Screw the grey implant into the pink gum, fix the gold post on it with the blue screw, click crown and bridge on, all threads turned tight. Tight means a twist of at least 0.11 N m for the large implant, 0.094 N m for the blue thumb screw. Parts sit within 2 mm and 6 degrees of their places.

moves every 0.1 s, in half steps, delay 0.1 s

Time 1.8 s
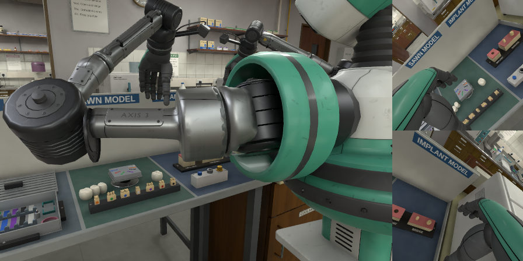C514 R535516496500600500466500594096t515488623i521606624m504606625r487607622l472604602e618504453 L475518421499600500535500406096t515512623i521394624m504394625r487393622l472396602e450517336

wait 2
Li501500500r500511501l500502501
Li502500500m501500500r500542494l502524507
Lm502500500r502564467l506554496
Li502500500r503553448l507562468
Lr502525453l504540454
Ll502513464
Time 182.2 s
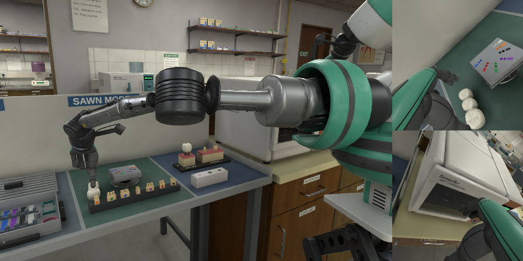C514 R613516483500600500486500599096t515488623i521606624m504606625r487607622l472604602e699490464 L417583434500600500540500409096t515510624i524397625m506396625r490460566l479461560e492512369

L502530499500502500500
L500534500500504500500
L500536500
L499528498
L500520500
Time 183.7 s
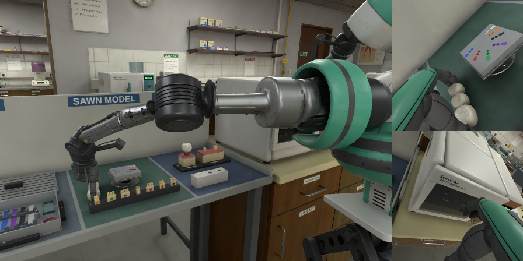C514 R613516483500600500486500599096t515488623i521606624m504606625r487607622l472604602e699490464 L417594434500600500538500407087t515505625i524401626m506405625r490460566l479461560e491515373

L500494500i499510501m500512499r500500497
L500482500t500477500i499511501m500514499r500500497l501499497
L500464500500496500500r500500497
L502446499498488501500r500500497l500500498
L502426499500480500500r500500497l500500498
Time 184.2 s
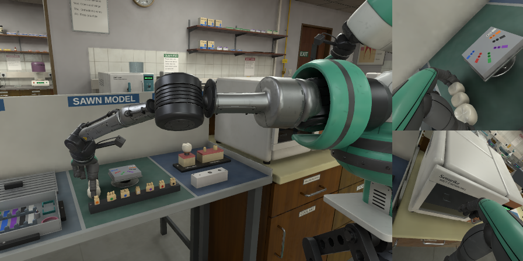C514 R613516483500600500486500599096t515488623i521606624m504606625r487607622l472604602e699490464 L417590434500600500539500408081t515501625i524404626m506405625r490460561l479460555e492513370

L502408499499472498500
L512400507499466498500r500499497l500499498
L530402525499464498500
L554422545500462500500
L574450559500462500500r499499499l500499498
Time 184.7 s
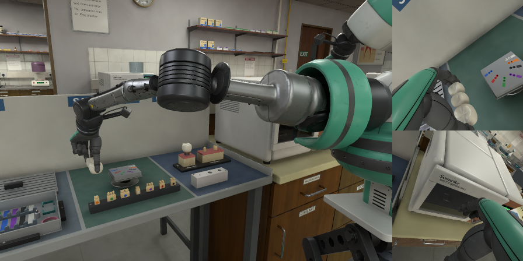C514 R613516483500600500486500599096t515488623i521606624m504606625r487607622l472604602e699490464 L419570436500600499559500420081t515501625i524405626m506405625r490459558l479460553e495502363

L588478570499462498500
L592494573501462497500
L592500573501460497500t501477500r500499499l500499499
L592502573499460498500
L592500573499462498500e482520540
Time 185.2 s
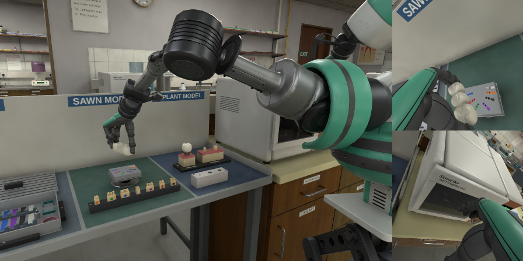C514 R613516483500600500486500599096t515488623i521606624m504606625r487607622l472604602e699490464 L440563453500600499582500443081t515501625i524405626m506405625r490458557l478459551e498488367

L592500573500462500500
L579498564502466499500
L556500546500474500500
L538498532500484500500
L533498526500488500500
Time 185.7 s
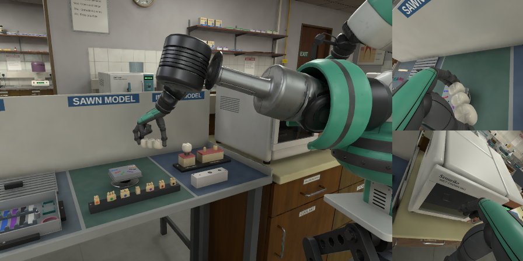C514 R613516483500600500486500599096t515488623i521606624m504606625r487607622l472604602e699490464 L460563469500600500595500469081t515501625i524405626m506405625r490458556l478458550e493498378

L529498523500488500500e485594528
L529500523500486500500e492654533
L538500532502480499500e509678558
L556502546502478499500
L566496557500476500500
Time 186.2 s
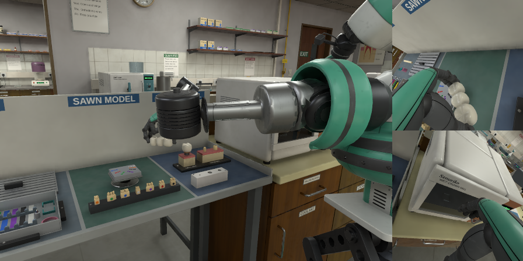C514 R613516483500600500486500599096t515488623i521606624m504606625r487607622l472604602e699490464 L468564475500600500598500482081t515501625i524405626m506405625r490458556l478458550e491527386

L566498552498476501500e530554597
L562496549498478501500e529530586
L559498547500478500500e519492573
L557498548500478500500e507450564
L555498544500478500500e502424562
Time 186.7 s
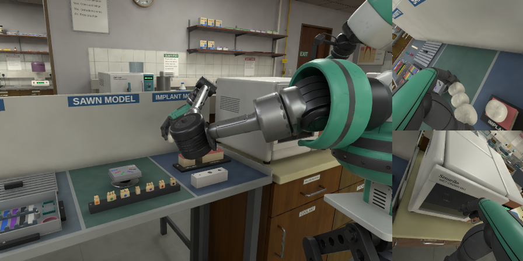C514 R613516483500600500486500599096t515488623i521606624m504606625r487607622l472604602e699489464 L484563489501600500600499502081t515501625i524405626m506405625r490458556l478458550e498540408

L554498542500478500500e507424559
L562500548499474498500e521428570
L574500559499468498500e543426590
L582498566500466500500e561434599
L580502563501466502500e571452594
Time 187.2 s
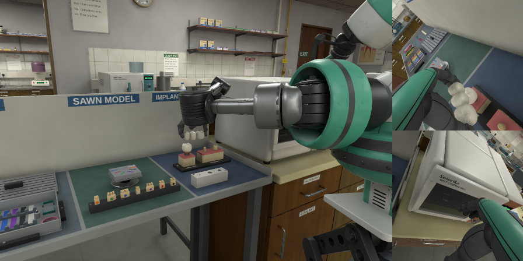C514 R613516483500600500486500599096t515488623i521606624m504606625r487607622l472604602e699490464 L499564501501600500597499524081t515501625i524405626m506405625r490458556l478458550e502522425

L569512553500470500500e571472576
L554528540500474500500e564486562
L536540527500480500500e551492544
L518544513500484500500e534500528
L506534508502488499500
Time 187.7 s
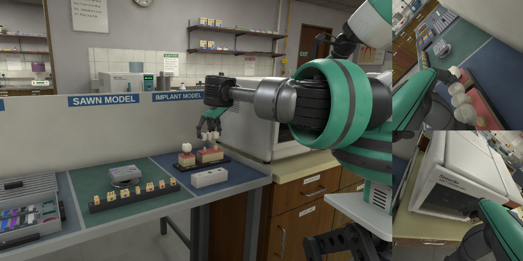C514 R613517483500600500486500599096t515488623i521606624m504606625r487607622l472604602e699490465 L514569513500600500588500548081t515501625i524405626m506405625r490458556l478458550e518515443

L503526501
L501516497500498500500
L499504498
hold
hold
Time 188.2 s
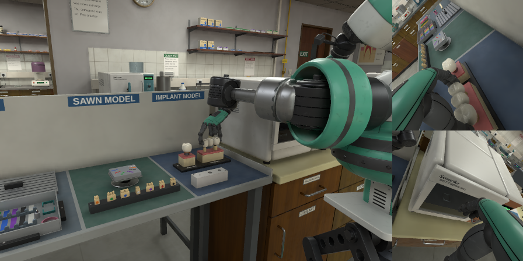C514 R613516483500600500486500599096t515488623i521606624m504606625r487607622l472604602e699489464 L515575514500600500585500553081t515501625i524405626m506405625r490458556l478458550e521516445

hold
L502502499
L501508497
L501514497
L500518500501498502500
L500518500
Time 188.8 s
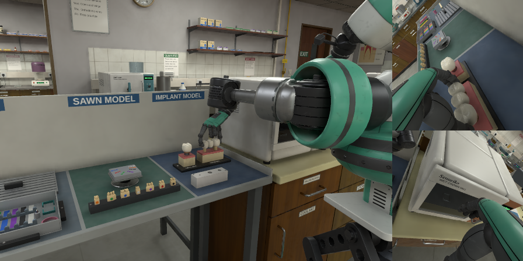C514 R613516483500600500486500599096t515488623i521606624m504606625r487607622l472604602e700489464 L515577514500600500585500552081t515501625i524405626m506405625r490458556l478458550e521517445

L502516499
L502512499
L500508500
L500504500
hold
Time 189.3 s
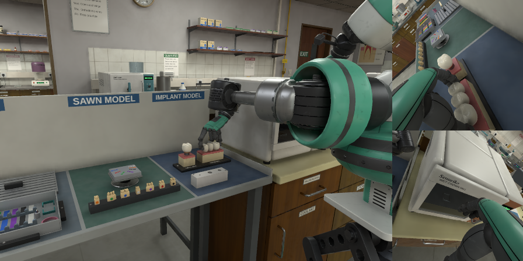C514 R613516483500600500486500599096t515488623i521606624m504606625r487607622l472604602e700489464 L515580514499600500585500553081t515501625i524405626m506405625r490458556l478458550e521519446

hold
L500500500t501489501i499505501m500506500
L500502500t500501500i500501500m500501500
Li500499500m500499500
L500498500t500501500i500498500m500498500
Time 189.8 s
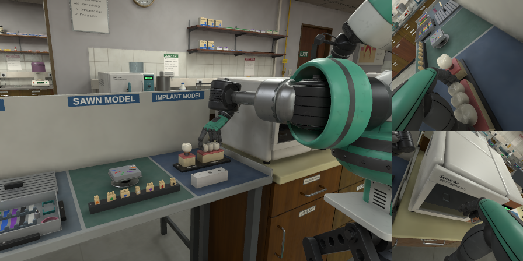C514 R613516483500600500486500599096t515488623i521606624m504606625r487607622l472604602e699489464 L515580514499600500585501553084t515503624i523404626m506404625r490458556l478458550e521519446

L500490500t500501500i500498500m500498500
L500480500t500502500i500497500m500497500
L499474498t500506499i500495499m500493500r500500503l500501503
L499474498t500497500i500501500m500504500r500502510l501503509
L496476497t500494500i500504500m500505500
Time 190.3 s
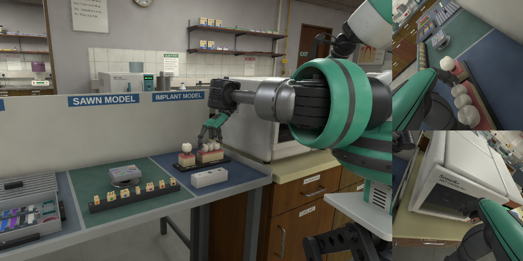C514 R613516483500600500486500599096t515488623i521606624m504606625r487607622l472604602e699489464 L515577514499600500585500553093t515507624i524399625m506399625r490458557l478459552e521518445

L494480496i500505500m500505500
L495488498t500495500i500504500m500505500
L497494499t500494500i500504500m500505500
Lt500494500i500504500m500505500
Lt500494500i500504500m500505500
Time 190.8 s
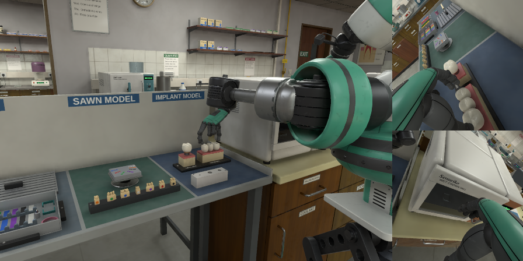C514 R613516483500600500486500599096t515488623i521606624m504606625r487607622l472604602e700489464 L514573514499600500585500553075t515497624i524406626m506408625r490460566l479461559e520516445

L500500500t500495500i500504500m500505500
Lt500495500i500504500m500505500
Lt500495500i500504500m500505500
Lt500496500i500504500m500505500
Lt500496500i500504500m500505500
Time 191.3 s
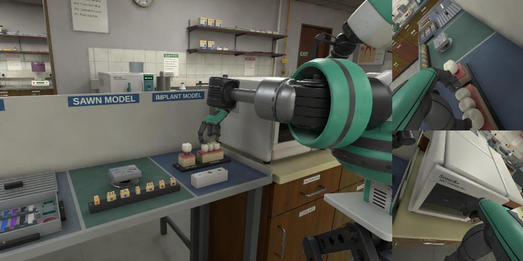C514 R613516483500600500486500599096t515488623i521606624m504606625r487607622l472604602e700489464 L514573514499600500585500553060t515490624i523412626m506416625r490460566l479461559e520516445

L500500500t500496500i500504500m500505500
Lt500496500i500504500m500505500
Lt500496500i500505500m500505500
L499500498t500496500i500505500m500505500
Li500505500m500505500
